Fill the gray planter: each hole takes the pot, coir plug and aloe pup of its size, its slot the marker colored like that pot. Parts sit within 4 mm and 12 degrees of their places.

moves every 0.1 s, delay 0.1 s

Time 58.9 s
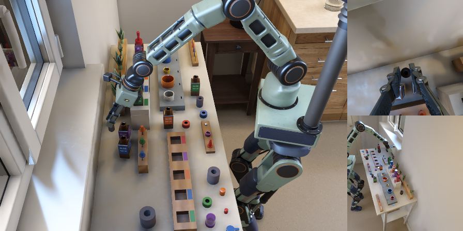C544 R448725481452588496493500600023e551615488

R513465539
R513465539
R514466539
R514467538
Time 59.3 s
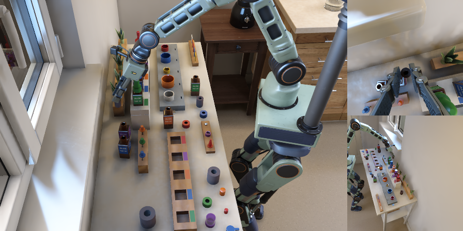C544 R454709498452588496493501600023e562606499

R515467539
R517468539
R520470539
R524473540
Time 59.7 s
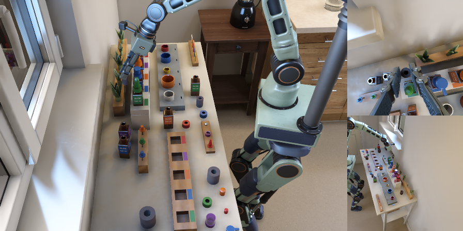C544 R461695514452588496492500600023e573600506

R527480541
R529488541
R529496542
R529502544
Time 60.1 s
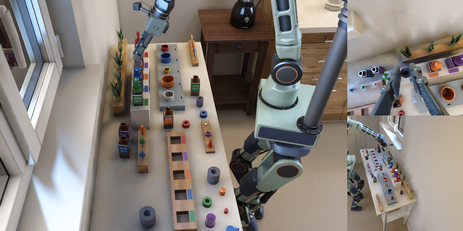C544 R473688532452588496492500600023e583597510

R527512544
R524520545
R520526544
R516529542
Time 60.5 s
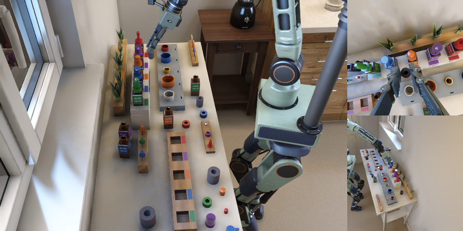C544 R484693551452588496492501600023e586596513

R515532541
R514533541e482509520
R514533540
R513533538
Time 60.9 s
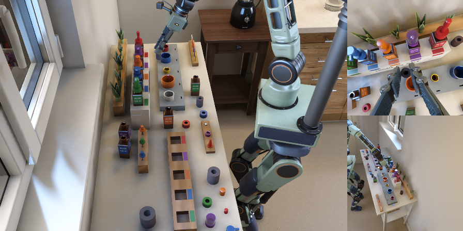C544 R490707569452588496492501600023e580600522

R513536539
R512538537
R510539533
R509539528
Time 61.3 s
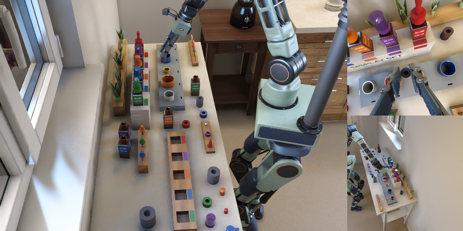C544 R495723586452588496492500600023e573606534

R506532518
R503523509
R502513503
hold
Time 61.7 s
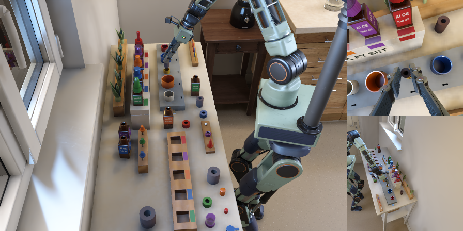C544 R497736593452588496492500600023e569613546

hold
hold
hold
R500507500
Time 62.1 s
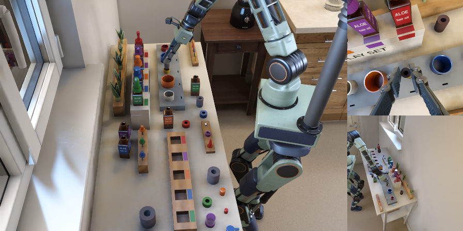C544 R497736593452588497493500600023e569614546

R500514500
R500517500
R501517500
R500515500
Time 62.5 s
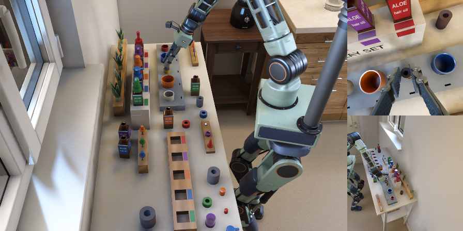C544 R497741593452588496493500600023e568616549

R500514500
R500508500
hold
hold
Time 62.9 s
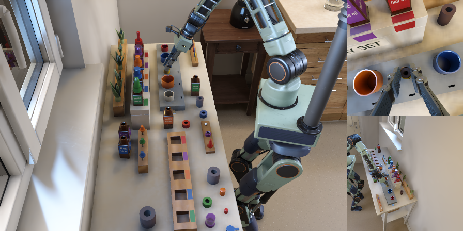C544 R497746593452588497493500600023e568619552

R500500500
R500500500500500500510
hold
hold
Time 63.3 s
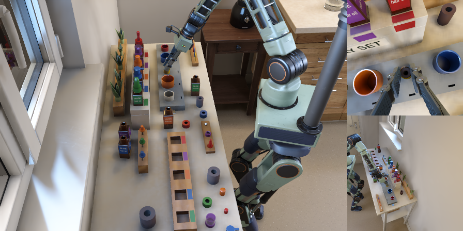C544 R497746593452588497493500600023e568619552

hold
R500498500
R500487500
R500475496
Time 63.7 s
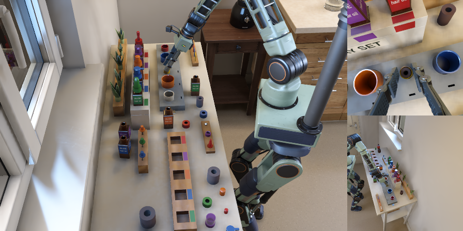C544 R497746593452588497493500600033e568619552

R499471482500500498500
R498474468500500496535
R496482456500500496500
R496489449500500496500e499483463
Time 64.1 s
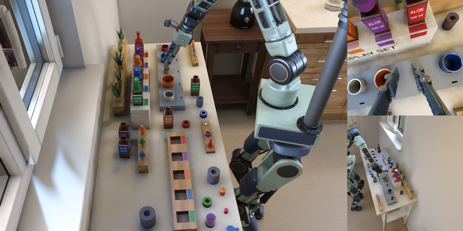C544 R497734583455589497493500600035e569611542

R496494445500500495500
R496496446500500496500
R496498447500500496500
R496499446500500496500
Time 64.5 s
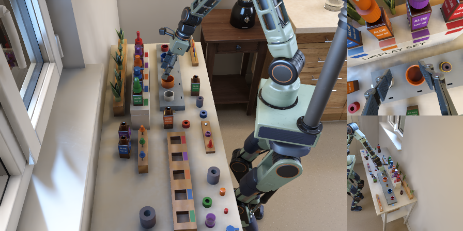C544 R495732560460592497493500600068e570605526

R496499446500499496500
R496499445500499496500
R496499446500500496500
R496499446500500497500
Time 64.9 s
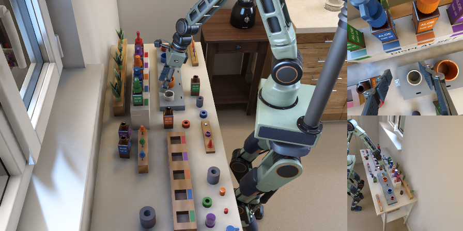C544 R494731536466594497493500600068e571602514

R496499445500500497500
R496499446500500496500
R496500446500500496500
R496500446499500496500
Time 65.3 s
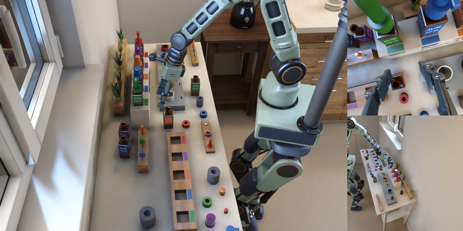C544 R492731513471596498493500600068e571601502

R496500445499500496500
R497500446500500497500
R497500446500500497500
R496500445500500497500
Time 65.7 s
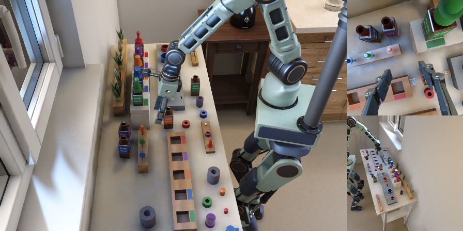C544 R491731492476597498493500600068e570602490

R496500446500500496500
R497500447500500496500
R497500447499500497500
R496500446499500497500e496513473
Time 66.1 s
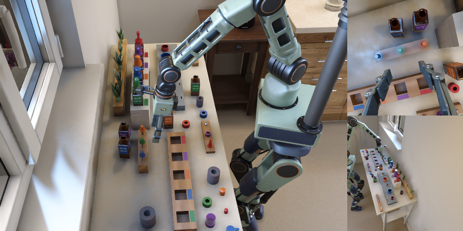C544 R490731465482598499493500600068e568606479

R496500445500500496500
R497500445500500496500
R497500446499500497500
R496501446499500497500
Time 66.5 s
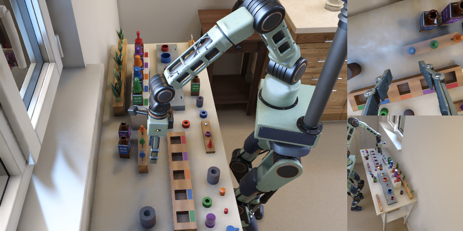C544 R488731442488599499493500600068e566612467

R496501446500500497500
R496502445500500497500
R497503446499499497500
R497505447499499496500
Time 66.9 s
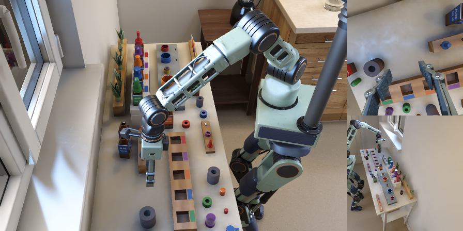C544 R487731418493600499493500600068e562622456

R496510450500500496500
R496516453500500497500
R498519466499500497500
R499518482
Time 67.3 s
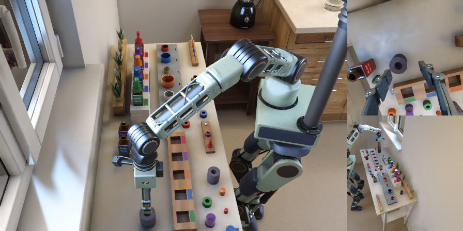C544 R486735399498600500493500600068e555637446

R498510494
R499503499
hold
R500500501500500500500
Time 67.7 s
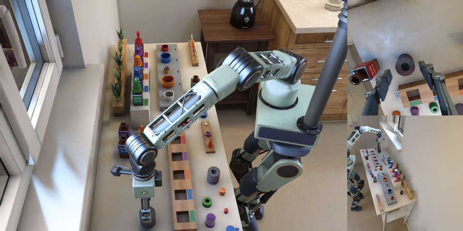C544 R485740394500600499493501600068e553643443

hold
hold
R499507500
R499513500
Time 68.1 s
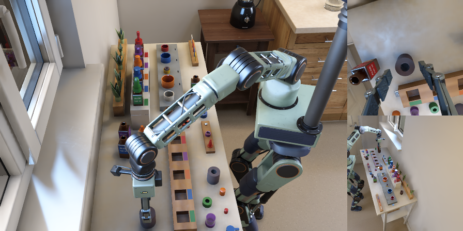C544 R485740394500600499493501600068e553643443

R500515500
R500512500
R500507500
hold
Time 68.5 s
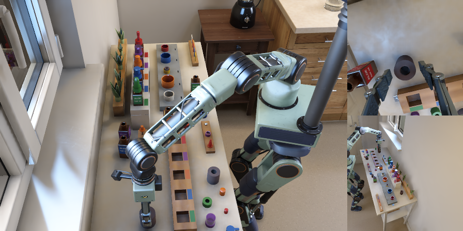C544 R485746394500600499493501600068e552646443

hold
R500500500500500500481
hold
hold
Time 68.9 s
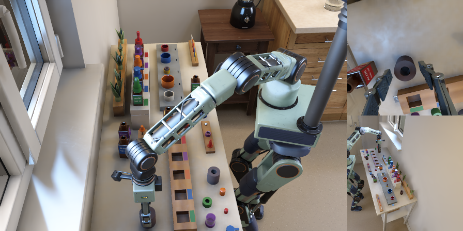C544 R485746394500600499493501600064e552646443

hold
R500500500500500500496
hold
hold
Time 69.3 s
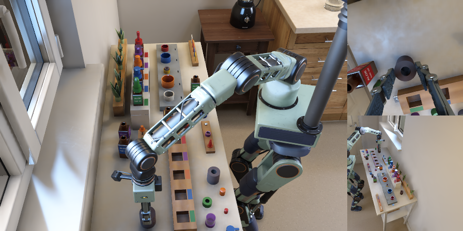C544 R485746394500600499493501600051e552646443

R501488505
R501476512
R503470527e511468513
R505475540e513464518
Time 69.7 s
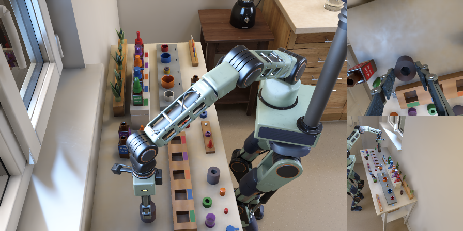C544 R486740398500600499493501600051e553642444

R506479547e512463523
R506483550e510468524
R506486551
R506488552
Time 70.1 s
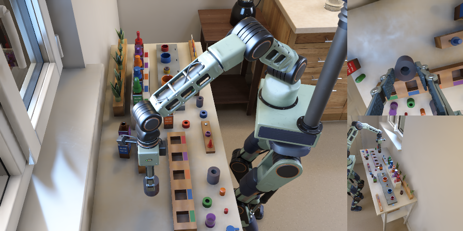C544 R488731419500600499493501600051e558626454

R506488552
R506489552
R506489552
R505490552
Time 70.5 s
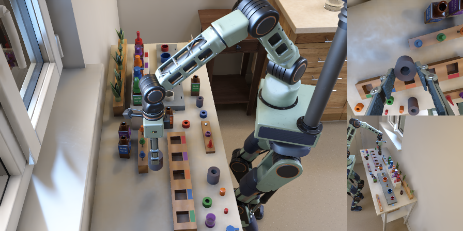C544 R491727441500600499493501600051e562615466

R504490553
R503490552
R503490552e507489519
R503490553
